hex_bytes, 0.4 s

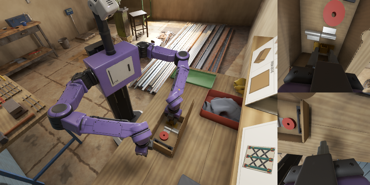R -55 678 249, 0 100 0, -23 0 -97, 0. L 126 770 474, 0 100 0, -84 0 54, 35. Base. Camera 815, -9 71 70, 99 13 0

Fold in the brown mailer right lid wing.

800800800800800800FF182B8C155C7F080D39A7DE800800800
